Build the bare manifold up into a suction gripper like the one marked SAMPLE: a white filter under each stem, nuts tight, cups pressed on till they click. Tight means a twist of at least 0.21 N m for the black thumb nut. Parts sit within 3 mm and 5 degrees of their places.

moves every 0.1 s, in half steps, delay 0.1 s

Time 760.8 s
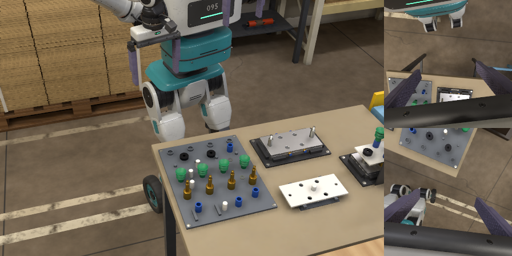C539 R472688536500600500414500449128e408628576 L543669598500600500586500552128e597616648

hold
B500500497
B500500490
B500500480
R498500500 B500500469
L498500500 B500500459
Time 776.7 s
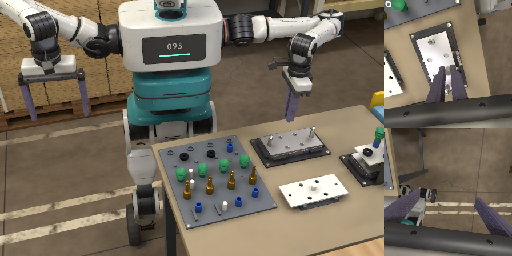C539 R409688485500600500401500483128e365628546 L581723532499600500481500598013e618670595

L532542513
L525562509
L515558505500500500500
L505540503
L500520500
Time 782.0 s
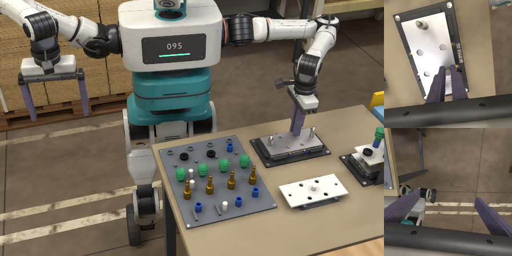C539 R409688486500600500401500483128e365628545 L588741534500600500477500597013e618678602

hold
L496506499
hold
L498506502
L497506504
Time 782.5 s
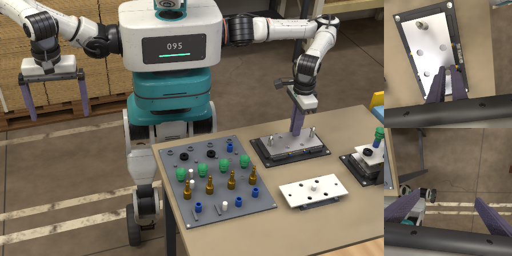C539 R409688485500600500401500483128e365628545 L588741534501600500477500597013e618678602

L499506504
L501506504
L501506506
L503508505
L505508503
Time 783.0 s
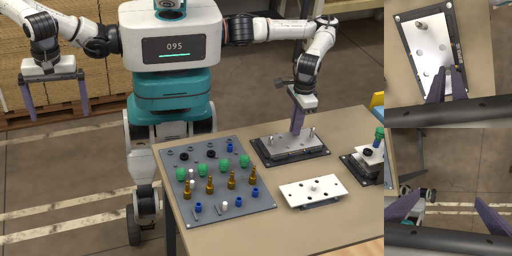C539 R409688485500600500401500483128e365628546 L588741534500600499477501597013e617679604

hold
L508506502
L508506500
L509508498
L509508496
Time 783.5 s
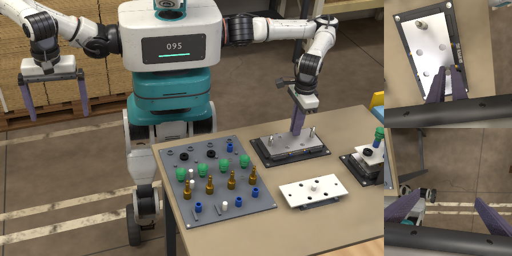C539 R409688485500600500401500483128e365628546 L588741534499600500478500597013e617679604

L507506493
L508506491
hold
L506508491
L504506491
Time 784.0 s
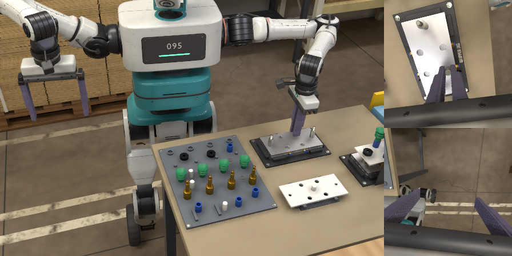C539 R409688486500600500401500483128e365628545 L588741534499600501478499597013e618678602

L502506490
L500506492
hold
L496506491
L493504493
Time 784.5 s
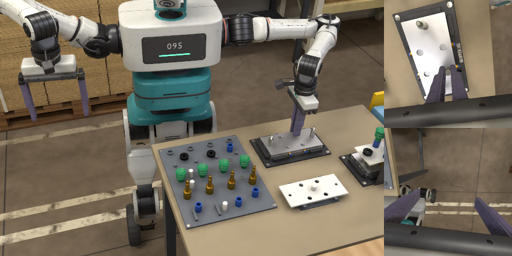C539 R409688486500600500401500483128e365628545 L588741533500600502477499597013e618677601

L493504495496500501500
L495506497
L493506496
L492504500
L493504503
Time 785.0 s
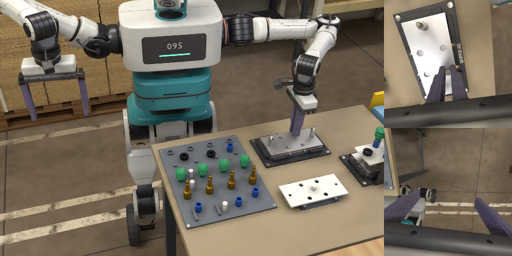C539 R409688485500600500401500483128e365628545 L588741533501600500477500597013e618677602

L495506503
L495506505
L496506509
L500506510
hold
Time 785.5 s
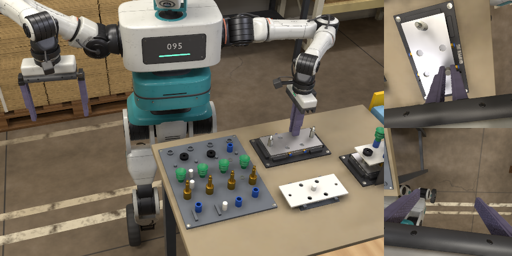C539 R409688485500600500401500483128e365628546 L588741534501600498477502597013e617679604

L502506511
L506508509
hold
L507508507
L509508508
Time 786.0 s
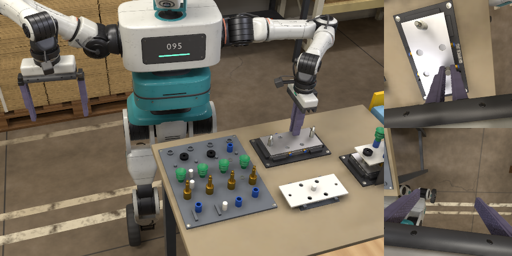C539 R409688485500600500401500483128e365628546 L588741534500600498477502597013e617680605

L511508506
L511508504
L510508502
L508508500
L504508499
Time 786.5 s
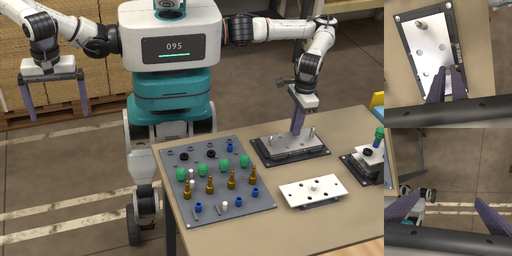C539 R409688485500600500401500483128e365628546 L588741534499600499477501597013e617679605

L502508498
L500506498
L498506500
hold
L496506499
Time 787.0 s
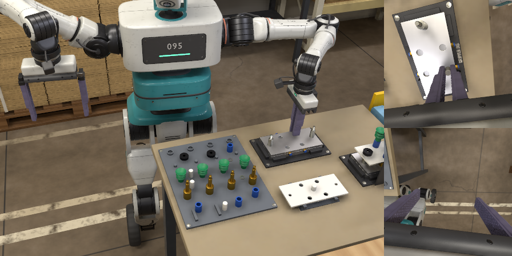C539 R409688485500600500401500483128e365628545 L588741534501600500477500597013e617678603

hold
L500508500
L500506498
hold
L501506496
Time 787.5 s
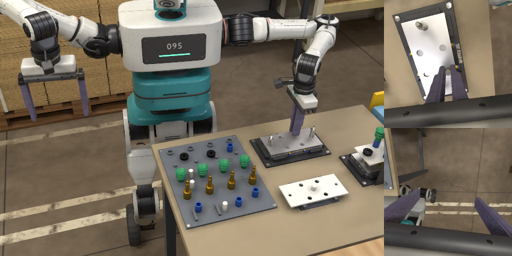C539 R409688485500600500401500483128e365628545 L588741534500600500477500597013e617678603

L501506494
hold
L499506494
L500506492
L498506489
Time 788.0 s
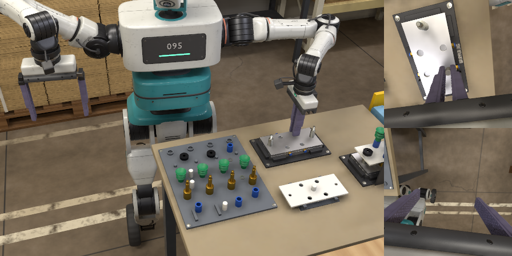C539 R409688486500600500401500483128e365628545 L588741534500600501477499597013e618677602

hold
L496506491
L494506491
L492506490
hold
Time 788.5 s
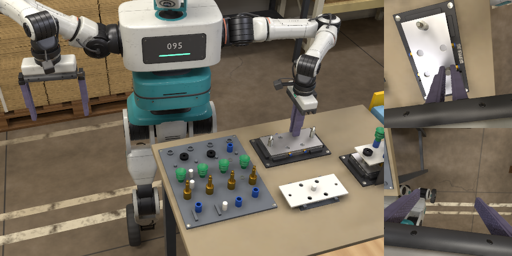C539 R409688486500600500401500483128e365628545 L588741533501600501477499597013e618676601

L493506493
L495504497
L496504499
L500504502497500504500
L502506502
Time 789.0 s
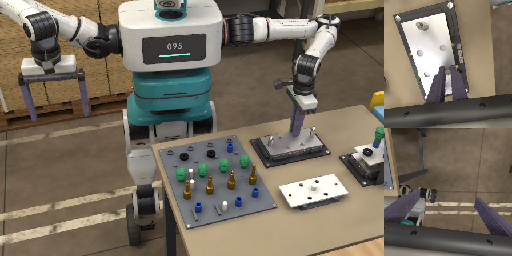C539 R409688485500600500401500483128e365628546 L588741533501600500477500597013e618677602

L502506502
hold
L502506502
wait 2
L497506504
hold
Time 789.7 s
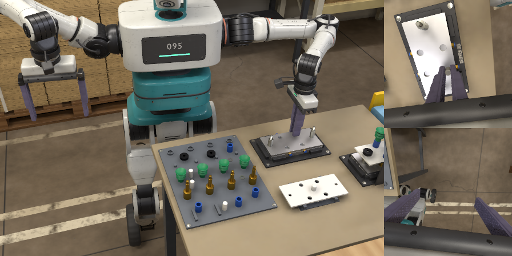C539 R409688485500600500401500483128e365628545 L588741534500600499477501597013e617678603

L497508504
L495508505
L493506505
L493506507
L492508509
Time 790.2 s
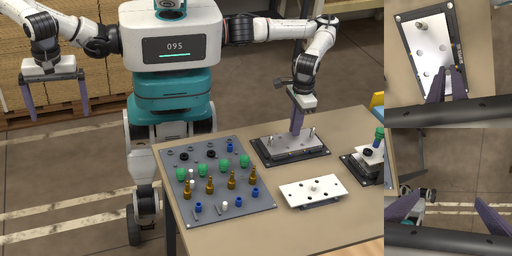C539 R409688485500600500401500483128e365628545 L588741534501600499477501597013e617678603

L490508508
L490506510504500503500
L492506511
L491506513
L491508515
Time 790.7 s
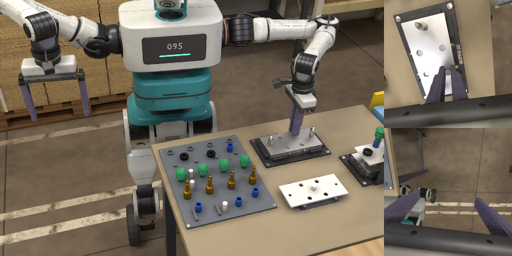C539 R409688485500600500401500483128e365628545 L588741534502600498476502597013e617678604

hold
L494508511
L496508509
L497508505
L499508504
